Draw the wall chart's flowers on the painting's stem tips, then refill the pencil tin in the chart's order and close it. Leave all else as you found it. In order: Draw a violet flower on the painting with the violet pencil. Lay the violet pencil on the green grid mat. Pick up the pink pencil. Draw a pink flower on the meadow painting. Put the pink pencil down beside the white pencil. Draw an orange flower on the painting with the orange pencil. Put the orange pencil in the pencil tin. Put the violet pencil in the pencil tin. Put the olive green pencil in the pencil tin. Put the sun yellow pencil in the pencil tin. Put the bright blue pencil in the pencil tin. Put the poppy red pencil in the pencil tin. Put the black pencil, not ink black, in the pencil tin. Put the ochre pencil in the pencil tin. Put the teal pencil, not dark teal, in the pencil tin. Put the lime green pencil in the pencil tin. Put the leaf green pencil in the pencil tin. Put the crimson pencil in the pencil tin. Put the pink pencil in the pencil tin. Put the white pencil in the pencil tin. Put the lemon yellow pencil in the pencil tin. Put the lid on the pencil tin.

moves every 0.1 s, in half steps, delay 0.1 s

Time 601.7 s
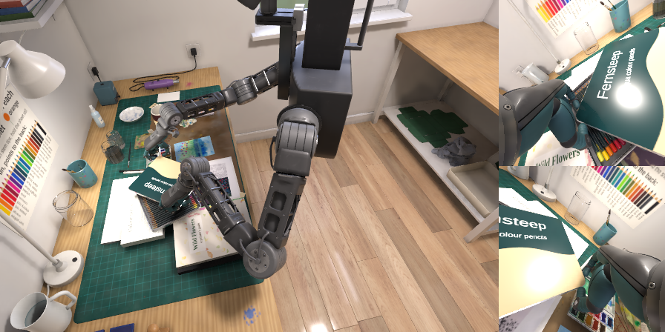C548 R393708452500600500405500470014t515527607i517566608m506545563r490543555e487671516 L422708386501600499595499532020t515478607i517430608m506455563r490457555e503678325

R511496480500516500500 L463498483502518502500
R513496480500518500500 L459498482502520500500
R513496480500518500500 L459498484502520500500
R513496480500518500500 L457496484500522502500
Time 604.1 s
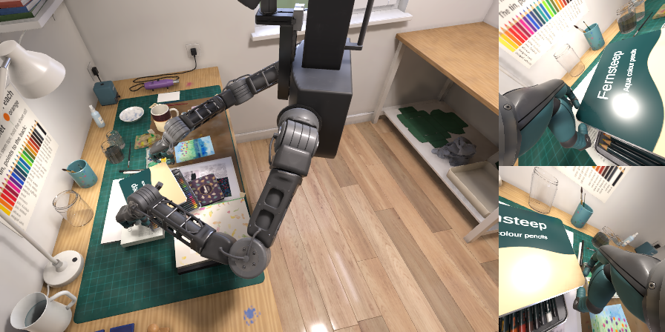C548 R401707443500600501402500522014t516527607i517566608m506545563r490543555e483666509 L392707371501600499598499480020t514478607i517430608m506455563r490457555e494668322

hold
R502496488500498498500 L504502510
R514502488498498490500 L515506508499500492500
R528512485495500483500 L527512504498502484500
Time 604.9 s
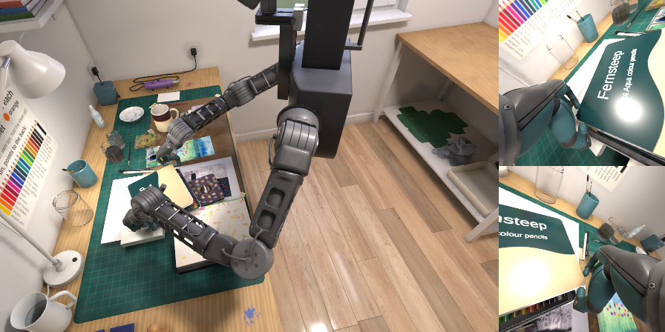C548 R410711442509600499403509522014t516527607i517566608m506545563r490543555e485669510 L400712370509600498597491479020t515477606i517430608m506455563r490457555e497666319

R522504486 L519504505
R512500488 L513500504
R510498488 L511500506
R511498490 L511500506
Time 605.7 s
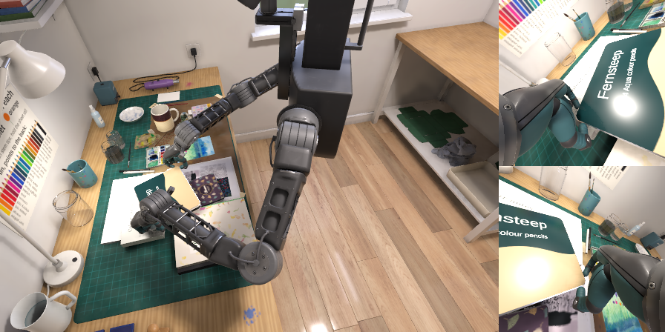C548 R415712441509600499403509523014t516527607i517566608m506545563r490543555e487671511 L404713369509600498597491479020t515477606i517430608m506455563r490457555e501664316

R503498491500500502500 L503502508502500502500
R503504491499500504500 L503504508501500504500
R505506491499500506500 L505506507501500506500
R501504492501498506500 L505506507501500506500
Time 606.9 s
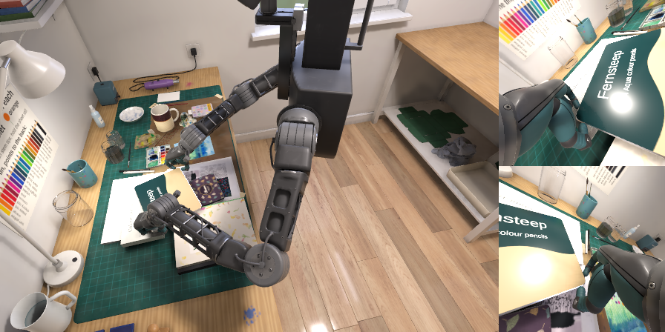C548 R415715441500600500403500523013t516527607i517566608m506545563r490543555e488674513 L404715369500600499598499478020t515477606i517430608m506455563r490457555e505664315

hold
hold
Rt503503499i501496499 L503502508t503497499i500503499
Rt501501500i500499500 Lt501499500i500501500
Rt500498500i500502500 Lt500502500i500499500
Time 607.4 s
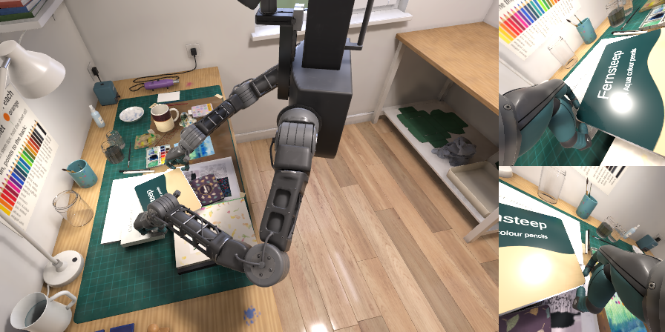C548 R415715441500600500403500523013t516527607i517566608m506545563r490543555e488674513 L404715369500600499598499478020t515477606i517429608m506455563r490457555e505664315

Rt500496501i500504500 Lt500504501i500497500
Rt500493500i499507500m500500501r500499501 Lt498506501i499493499m500500501r500501501
Rt499490501i499511499m500499505r500498505 Lt499507501i499493499m500501505r500502505
Rt499493500i499510499m500500506r500498507 Lt501503500i499495499m500500506r500502508
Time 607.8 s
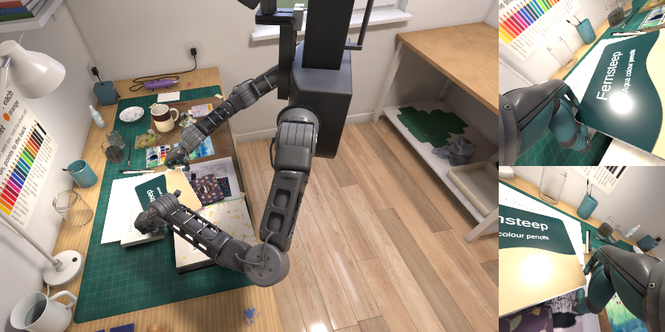C548 R415715440500600500403501523022t516521607i517573608m506545564r490543556e488674512 L405715370500600499598500478028t513482607i516424608m506455563r490457556e505664315

Ri500504499m500500506r500498507 Lt503500499i500499500m500500506r500502507
Rt501499499m500500505r500499505 Li500501500m500500506r500501505
Ri500498500m500499505r500499503 Lm500501505
Rr500500502 Lr500500502
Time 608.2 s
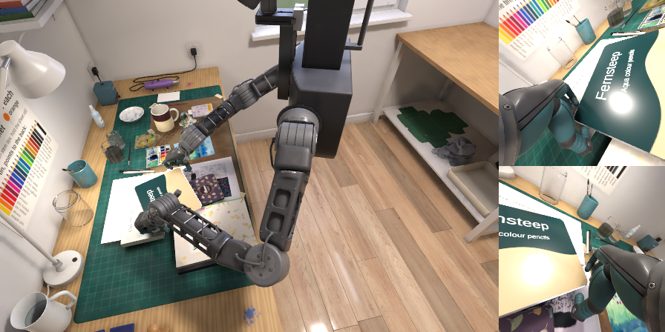C548 R415715440500600500403501523031t516516607i516579607m506544572r490540564e488674512 L405715370500600499598500478030t516484607i516422607m506456572r490460564e505664315

R500500502 L500500498
R501498506 L499500494
R501494508 L499496492
R501490508 L499490492
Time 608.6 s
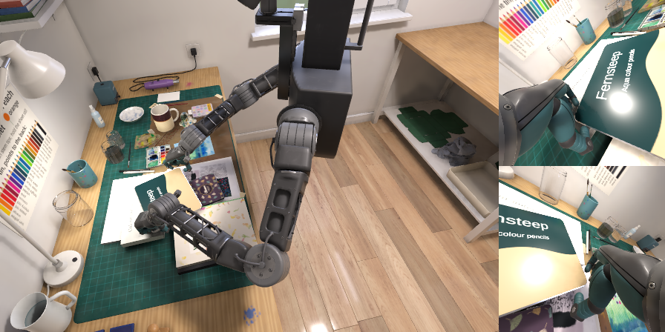C548 R415715441500600500403501523030t516516607i516578607m506544574r490540566e488674513 L405715369500600499598500478029t516484607i516422607m506456574r490460566e505663314

R499480506 L499478494
R499474506 L499474494
R500482502 L497482496
R500494500
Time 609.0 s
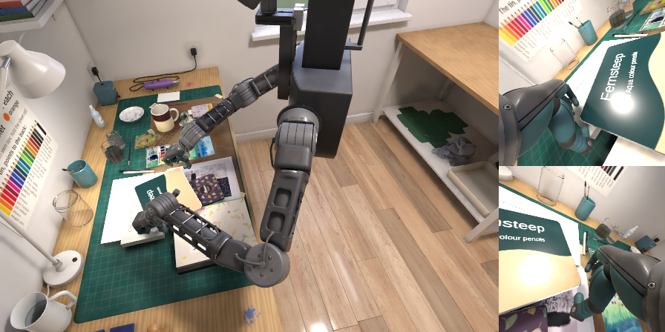C548 R415711442500600500403500523030t516516607i516578607m506544574r490540566e488673514 L404711368500600499598500478029t516484607i516422607m506456574r490460566e505661313

hold
hold
R503488508500496502500 L500494500t501495499i501505500
R507474519500492502500 L500490502
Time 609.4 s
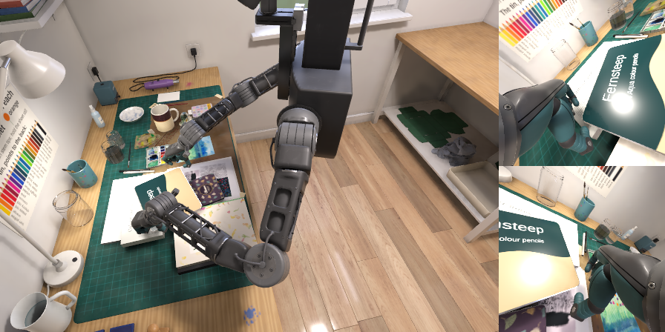C548 R415710442500600500402500522030t516516607i516578607m506544574r490540566e488673515 L404710368500600499598500478027t516483606i516423607m506456574r490460566e505661313

R517466544500486500500 L502488510t501495500i501505500
R526464565500480498500 L501488520i500505500
R533462582500474500500e526490599 L502492528i500504500
R536462588500470500500e533482608 L503494534t500499500i500503500
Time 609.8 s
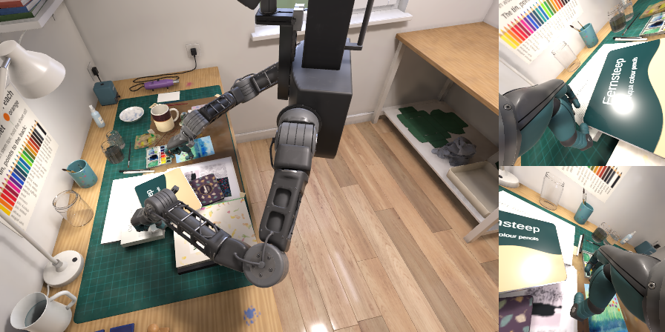C548 R419703452500600500401500511030t516516607i516578607m506544574r490540566e492671531 L405708370500600499598500478019t517478606i517429607m506456574r490460566e503662314

R536460589500470500500 L503496534t500498500
R536460589500470498500 L503498534t499499500i500502500
R537462591500470498500 L503500532t500498500i500500501
R537464591500468500500 L503500532t500499499i500502499
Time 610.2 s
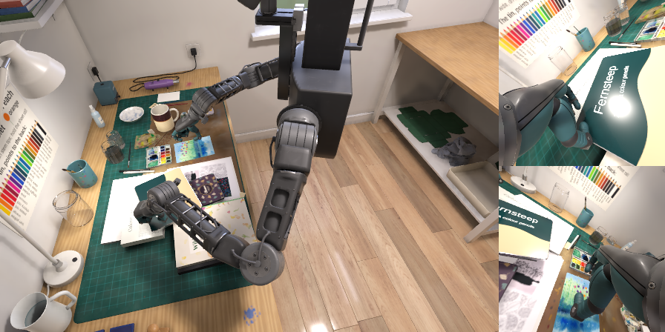C548 R427695471500600500401500489030t516516607i516578607m506544574r490540566e502667552 L405708377500600499598500478016t517476606i517432607m506456574r490460566e501666317

R537464591500468500500 L503500534502500500500t500499500i500499500
R537462591500470500500 L503500534
R537462591500470498500 L503500534
R537462591500470498500e576444569 L503500534
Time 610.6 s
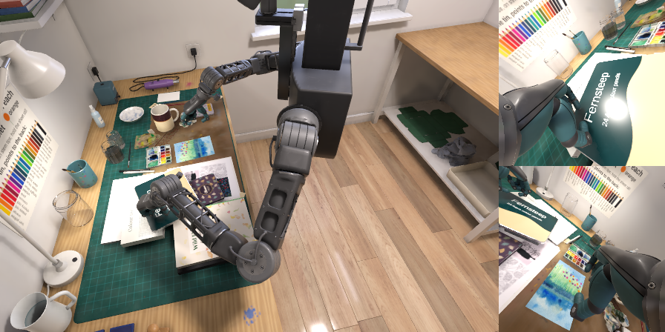C548 R436686493499600500407500464030t516516607i516578607m506544574r490540566e517659569 L406707385500600500598500478016t517475606i517431608m506456574r490460566e499670321

R537462591500470500500e578444561 L503500534
R537462591498470500500e581448550 L503500534
R536464589498470500500e579450540 L505502532
R537464591500470500500 L503502532
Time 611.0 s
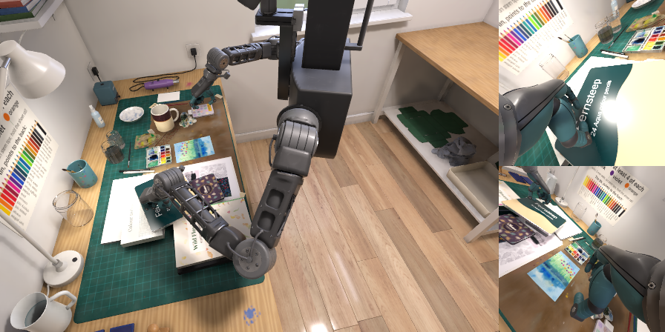C548 R443679509499600500416499446030t516516607i516578607m506544574r490540566e534648580 L407708392500600500598500478016t517475606i517431608m506456574r490460566e496673324

R537464591500468500500 L503502534
R537464591500468498500 L503502534
R537464591500470498500 L503502532
R538466589500470500500 L503504530
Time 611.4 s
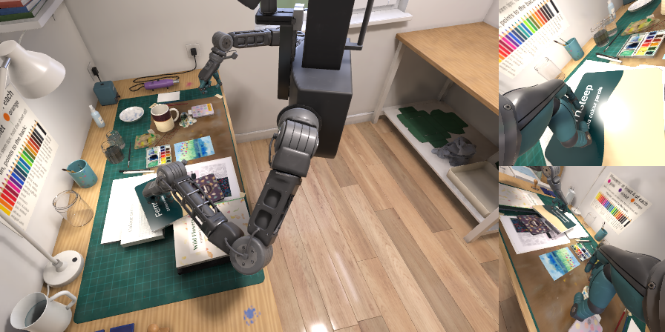C548 R451672529499600500430500429030t516516607i516578607m506544574r490540566e548638585 L408708398500600500598500478016t517475606i517431608m506456574r490460566e494677329

R533470580500472500500 L502508526
R529478566500476500500 L503512520
R519494544500484500500 L502510510
R510504525500492500500 L500508502
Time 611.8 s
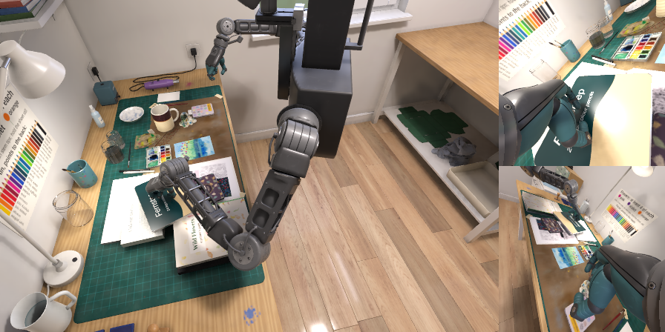C548 R457666545499600500444499417030t516516607i516578607m506544574r490540566e555632586 L408710404500600500598500478016t517475606i517431608m506456574r490460566e493679332

R504508510 L500506500
hold
hold
hold
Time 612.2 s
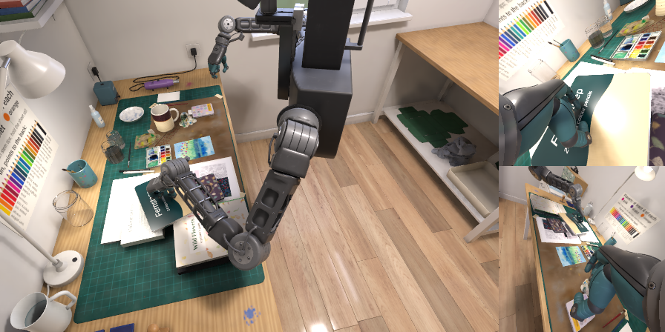C548 R458668547499600500446499416030t516516607i516578607m506544574r490540566e556632586 L408711404500600500598500478016t517475606i517431608m506456574r490460566e493679332

hold
hold
R500500498500498500500
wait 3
L500502500
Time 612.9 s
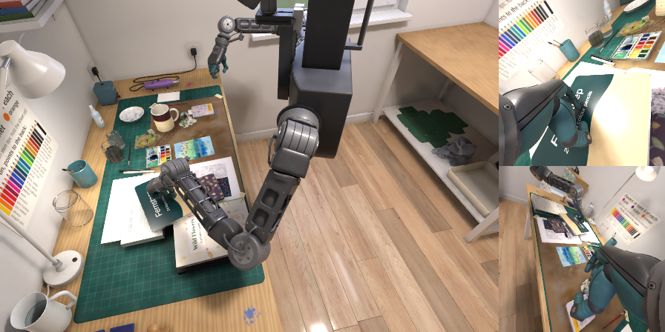C548 R458668546499600500447499415030t516516607i516578607m506544574r490540566e555632586 L408711404500600500598500478016t517475606i517431608m506456574r490460566e493679332

L500504500
L500508500
L500510500
L500508500
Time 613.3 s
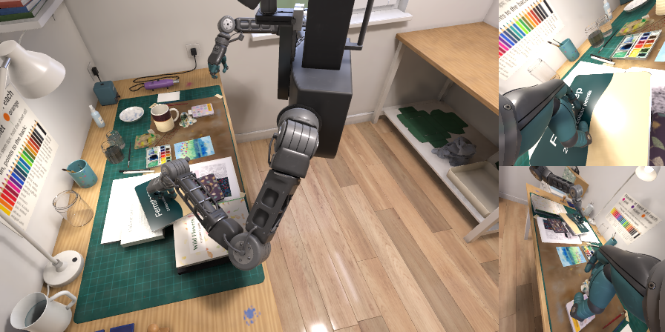C548 R458668546499600500447499415030t516516607i516578607m506544574r490540566e556632586 L408712404500600500598500478016t517475606i517431608m506456574r490460566e493679332

L500508500
L500508500
L500508500
L500508500
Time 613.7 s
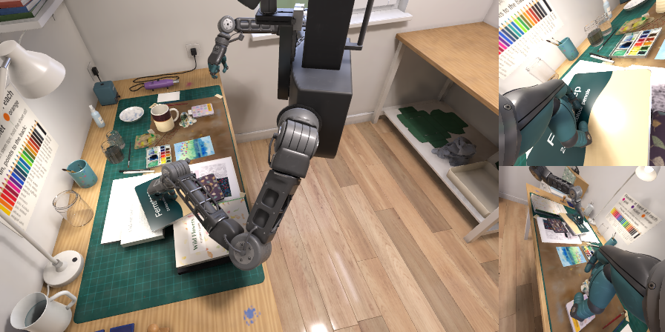C548 R458668546499600500447499415030t516516607i516578607m506544574r490540566e556632586 L408713404500600500598500478015t517475606i517431607m506456574r490460566e494680332

L502510500
R500500500 L502512500500500500500
L502516500
L502518500
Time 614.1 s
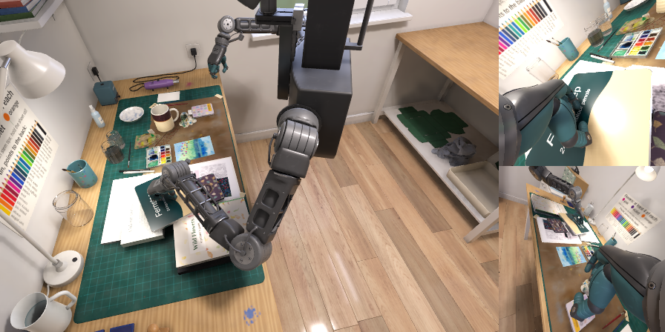C548 R458668546499600500447499415030t516516607i516578607m506544574r490540566e555632586 L408714404500600501598501478015t517475606i517432606m506456574r490460566e494680332

L504520499t501500501i500499502
L504522499
L504526499
L504530501i499499503
L504534501
L504536501
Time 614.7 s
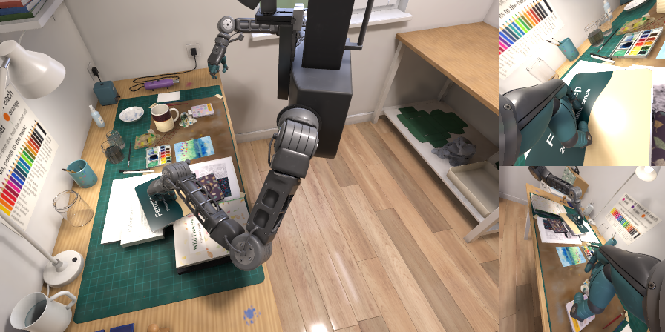C548 R458668546499600499447499415030t516516607i516578607m506544574r490540566e555632586 L407714404499600501598501478015t517475605i517433606m506456574r490460566e494680332

L506540499i499497504
L506542499
L508546499
L504502501500500498500t500500503i498496505
Li498494505
hold
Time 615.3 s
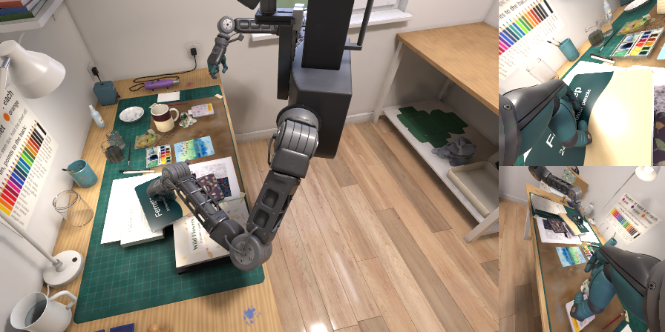C548 R458668546499600500447499415030t516516607i516578607m506544574r490540566e555633586 L407713404499600501598501478015t517474607i517432609m506456574r490460566e494680332

Lt500501500
R500500500
Lt500500499i499495502
L504502499498500498500t499508500i497485501
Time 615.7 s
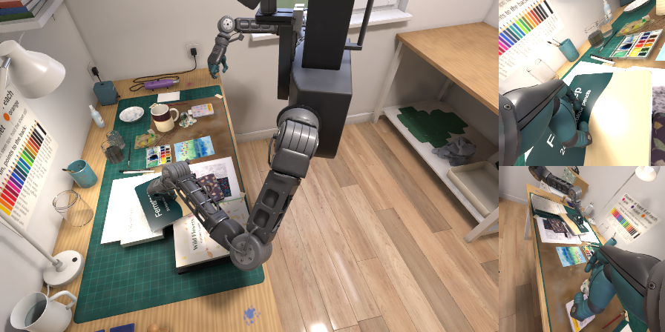C548 R458667546499600500447499415030t516516607i516578607m506544574r490540566e555633586 L407714404499600501598501478016t517475607i517432608m506456574r490460566e494680332

L504492497t498514509i496471513
L502478498t499520516i497461513
L500470498t500528514i499467508
L503464495499504496500t500523506i503482500
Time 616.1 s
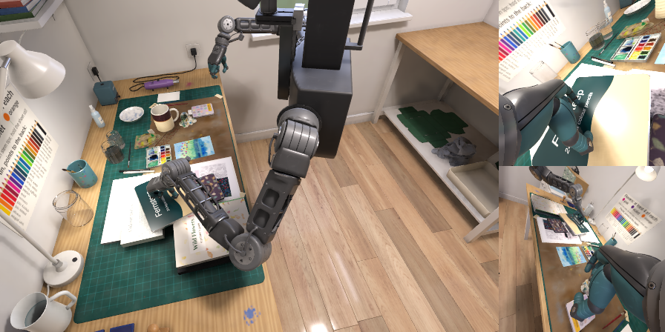C548 R458668546499600500447499415030t516516607i516578607m506544574r490540566e555633586 L408708404499600501597501478065t516504624i514391621m506456574r490460566e493679332

L510436488500512498500t499513500i502500501
L516420473500522498500t499505499i501503502
L523418466500530498500i500503502
L529422463500534498500
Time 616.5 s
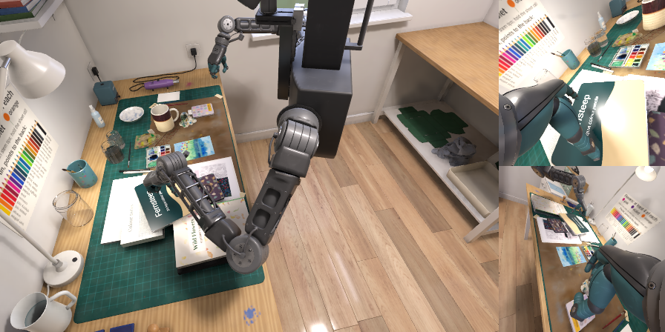C548 R458667546499600499447499415030t516516607i516578607m506544574r490540566e555633586 L411694399500600500593500464072t515512623i516393623m506456574r490460566e493671325

L531426463500536498500
L530428461500536500500
L528430461500536500500
L527436465500534498500
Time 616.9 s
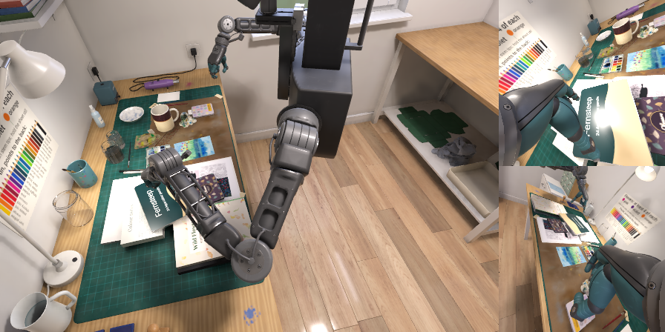C548 R458668546499600499447499415030t516516607i516578607m506544574r490540566e555632586 L418679391500600499581500441072t515513623i516394624m506456574r490460566e497658314

L524444470500530498500
L519456477500522500500
L514470484500516500500
L509484491500510498500
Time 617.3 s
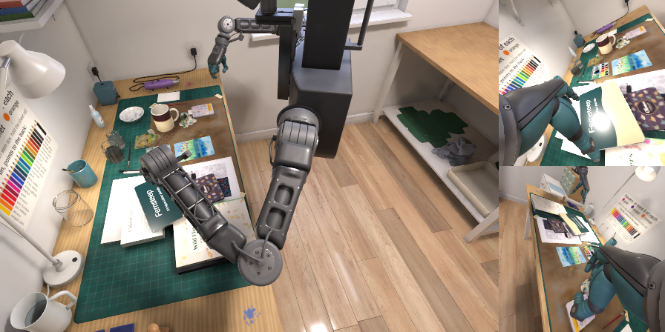C548 R458668546499600499447499415030t516516607i516578607m506544574r490540566e555632586 L422669386500600499569499428072t515513623i516394624m506456574r490460566e500652311

L503494495
hold
hold
hold
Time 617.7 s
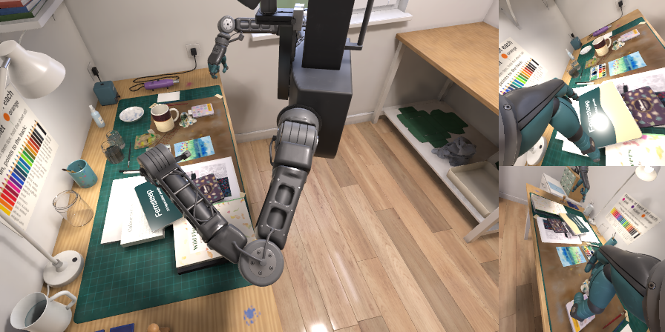C548 R458668546499600500447499415030t516516607i516578607m506544574r490540566e555633586 L423669385500600499568499426072t515513623i516394624m506456574r490460566e500652311

hold
hold
hold
hold
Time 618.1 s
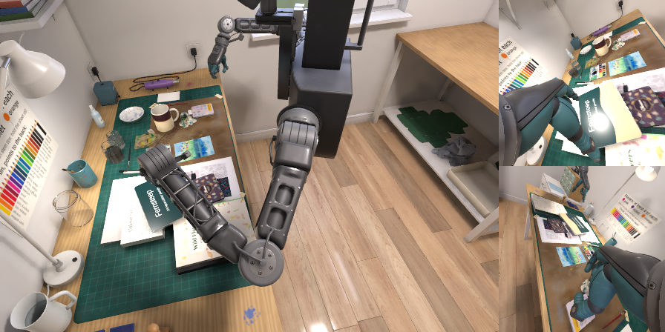C548 R458668546499600500447499415030t516516607i516578607m506544574r490540566e555633586 L423669385501600499568499426072t515513623i516394624m506456574r490460566e500652311

hold
hold
hold
hold
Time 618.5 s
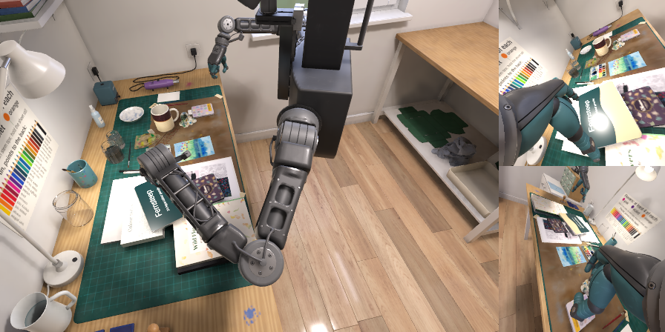C548 R458668546499600500447499415030t516516607i516578607m506544574r490540566e555633586 L423669385501600499568499426072t515513623i516394624m506456574r490460566e500652311

done
